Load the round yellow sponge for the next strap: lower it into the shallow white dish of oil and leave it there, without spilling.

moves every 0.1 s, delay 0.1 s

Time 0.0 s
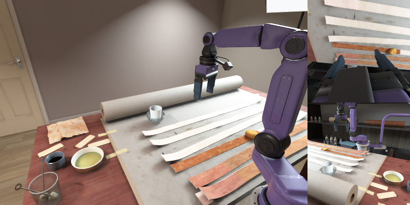C525 R555569418500600500571500571094e594511363

hold
R504502501
R510504502
R521508504501500501500
R532514507502500502500
R540518509502500502500e509500487
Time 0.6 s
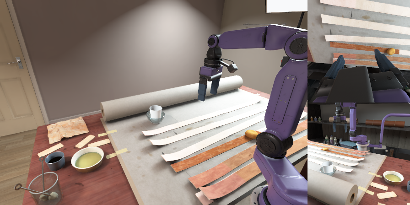C525 R564573420498600501571500571094e598511361

R544521510503500502500e505500487
R545523510503500502500e503500490
R546524510502500502500e500500496
R545525509502500502500e497500501
R544526509503500502500e497500506
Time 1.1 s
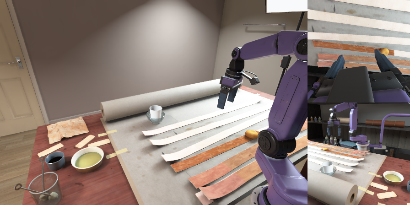C525 R588586425493600506571501571094e599511357

R544527509503500502500e498500512
R544527510503500502500e501500519
R543528510503500502500e504501524
R542529509502500502500e509502527
R541529509502500502500e515504529
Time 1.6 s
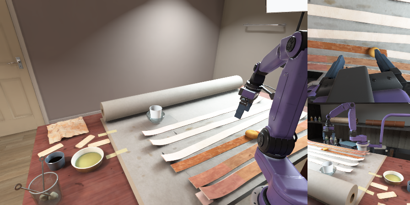C525 R615603431488599511571501571094e601512368

R540529509503500501500e520506529
R535527508503500501500e520508526
R529523506502500501500e518508522
R521517505501500501500e514507516
R513511503e509505511
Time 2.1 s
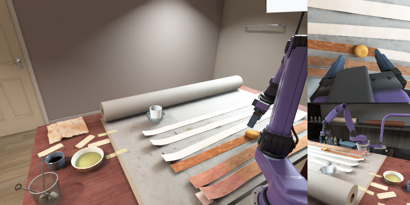C525 R630615434485598514571501570094e611516382

R507506502
hold
hold
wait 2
R498506499
R497513498
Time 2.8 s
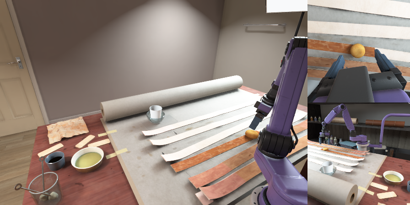C525 R632616435485598514571500570094e613517383

R497521499
R498526499
R498525499
R499520500501500500460
R500514500501500500460
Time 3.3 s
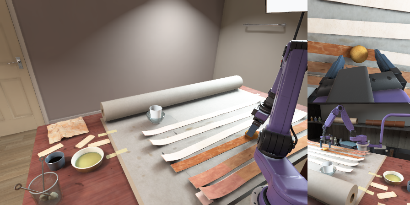C525 R630629434485598515571500571094e617521390

R501508500500500500460
hold
R500501500
R500500500500500500484
hold
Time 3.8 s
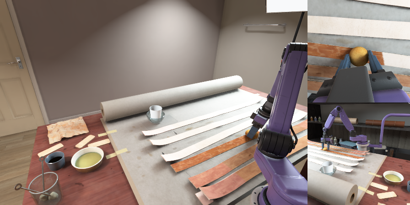C525 R630632434485598515571500571055e618521392

hold
hold
R500500500500500500497
hold
hold
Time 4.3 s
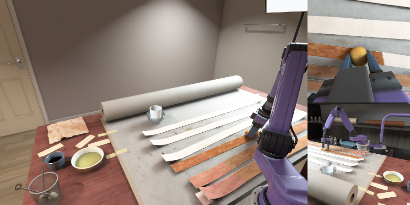C525 R630631434485598515571500571048e618521392

R500495500
R499489499
R497482499
R494478499
R494481499
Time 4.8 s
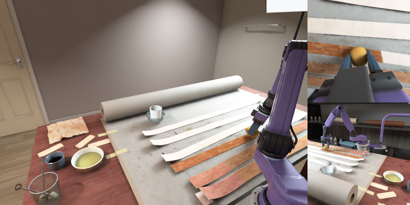C525 R629624434485598515571500571048e614518387

R494488499
R496495499
hold
hold
hold
R493497499
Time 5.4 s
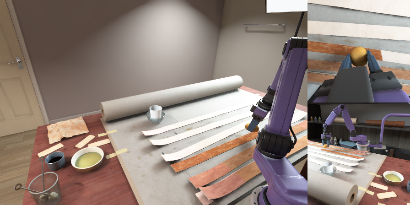C525 R627621433485598515571500571048e612517384

R484493497
R472489493
R461487490
R453487489
R450487488
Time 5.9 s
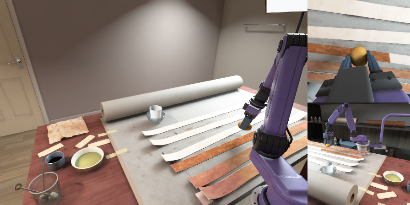C525 R607615429485598515571500571048e599513376

R449488488
R448490488
R447492488
R447493488
R448493488
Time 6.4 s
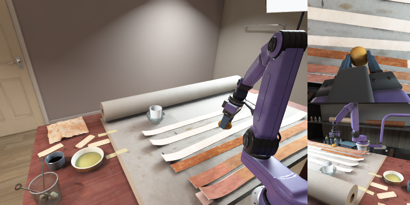C525 R578610422486598515571500571048e584511362

R448494487
R447495487
R447496488
R447496488
R447497488
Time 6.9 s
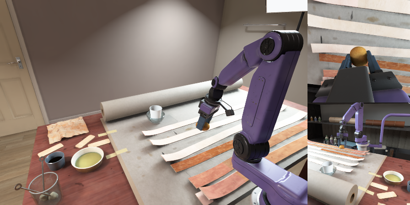C525 R552607416486598515571500571048e574511355

R448498488
R447498488
R447499487
R447499487
R447500488
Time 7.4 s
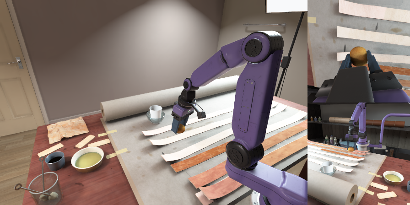C525 R523606409486598515571500571048e562512354

R447501488
R447501487
R447501487
R448502488
R448503488
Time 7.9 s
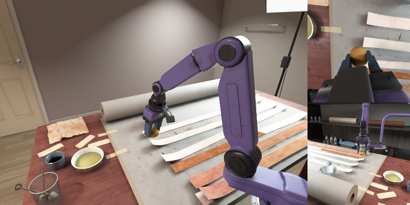C525 R494607402486598515571500571048e545515356

R447504488
R447504487
R447505488
R447506488
R448507488
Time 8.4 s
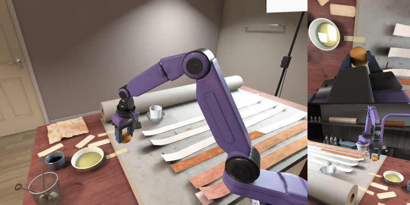C525 R464610395486598515571500571048e526524357

R448508487
R449509488
R450510489
R457510490
R465509492
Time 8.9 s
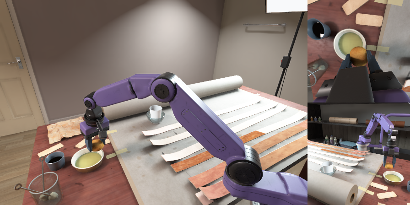C525 R438615388486598515571500571048e506541357

R475506495
R484504497
R493502499
hold
hold
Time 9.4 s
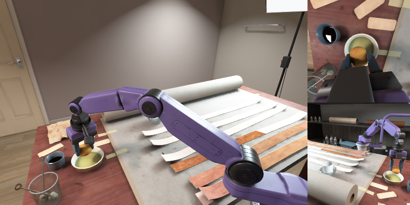C525 R430617387485598515571500571048e501549356

hold
R501503503
R501508505
R502514505
R502519504
R501520504
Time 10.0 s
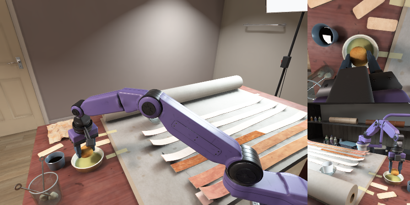C525 R431623388485598515571500571048e501550358

R501518502
R500515501
R500513501
R500510500
R501508500500500500522
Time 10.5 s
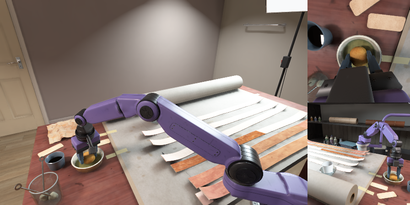C525 R431631389485598515571500571048e499554359

R500506500
R500504500
hold
hold
hold
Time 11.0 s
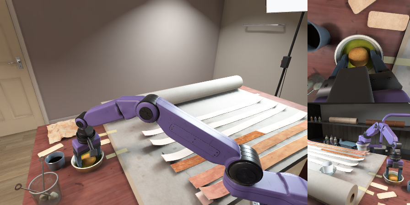C525 R431633389485598515571500571070e499554359

hold
hold
hold
R500496500
R500491500
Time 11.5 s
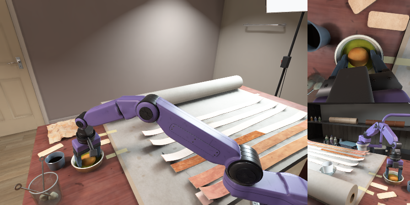C525 R431632389485598515571500571070e499554359

R500484500
R500477500
R500469500
R500464500
R499463500
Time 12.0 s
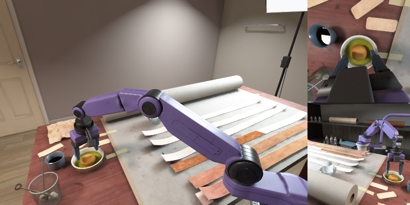C525 R431618389485598515571500571070e502549358

R500468500
R500476500
R500485499
R500494499
hold
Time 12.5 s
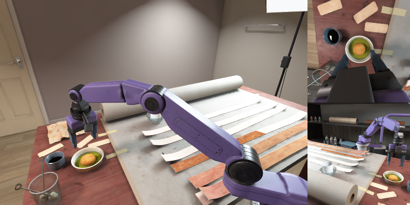C525 R431607389485598515571500571070e503547358

R500500500
hold
hold
hold
hold
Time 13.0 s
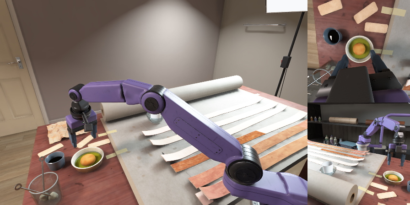C525 R431606389485598515571500571070e503547358

hold
hold
hold
hold
hold
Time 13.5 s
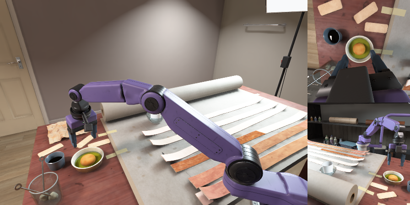C525 R431607389485598515571500571070e503547358

hold
hold
hold
hold
hold
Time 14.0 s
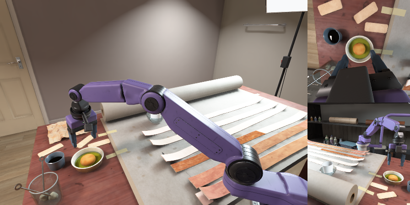C525 R431607389485598515571500571070e503547358

done
